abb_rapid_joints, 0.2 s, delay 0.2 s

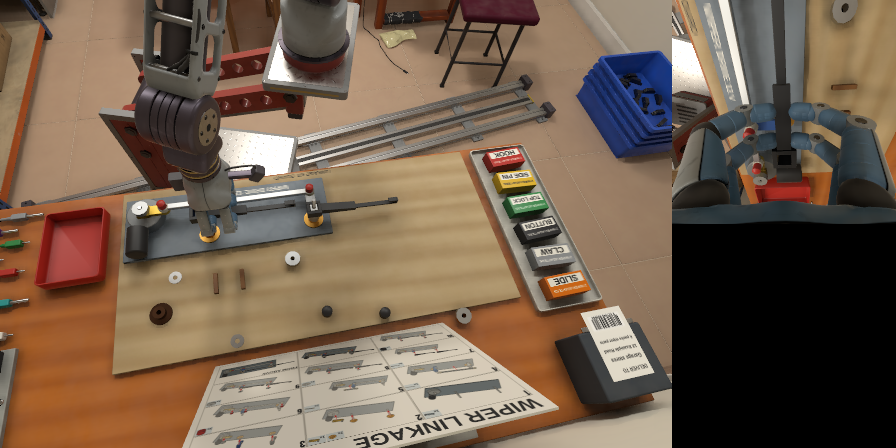R joints 101 30 110 0 40 -27, 195 -508 892, 0 0 -100, 27 -96 0, 11, tips 19 -15 130, 18 13 130, -18 13 130, -18 -14 130. Torso joints 381. Base. Camera 405 -814 1508, 0 46 -89, 99 11 5
MoveAbsJ [100.9,30.1,110.3,-0.2,39.7,-26.5], vmax, fine, tool0;
g_MoveTo 11.1;
Set_thumb [18.5,-14.5,129.7];
Set_index [18.4,12.6,129.7];
Set_middle [-18.4,12.9,129.9];
Set_ring [-18.4,-14.1,129.9];
Set_torso [380.7];
Set_base [0.0,0.0,0.0];

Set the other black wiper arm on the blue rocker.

MoveAbsJ [100.9,32.7,111.1,-0.2,36.4,-26.6], vmax, fine, tool0;
g_MoveTo 0.0;
Set_thumb [18.5,-9.4,127.4];
Set_index [18.4,2.0,123.9];
Set_middle [-18.4,2.2,123.9];
Set_ring [-18.4,-2.9,123.9];
Set_base [0.1,0.1,0.0];
